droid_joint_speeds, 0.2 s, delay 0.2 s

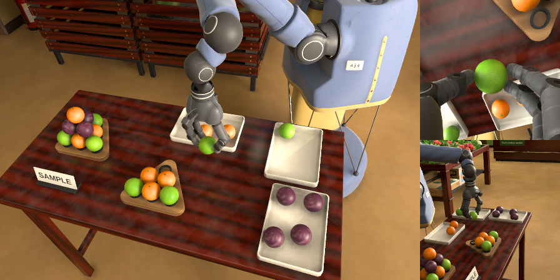R joints 4 136 -10 104 -71 43 -116, 526 -699 135, 1 1 -100, -74 -68 -2, 46, tips 0 -35 176, 15 34 178, -15 34 178. Torso joints 338. Base. Camera 1162 -739 833, -68 5 -73, 13 99 -6

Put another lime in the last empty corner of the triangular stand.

[-0.13, 0.02, -0.29, -0.43, 0.08, 0.14, -0.69, 0.79, 0.000, 0.000, 0.000, 0.000, 0.000, 0.000, 0.000, 0.000, 0.000, 0.000, 0.000, 0.000, 0.00]
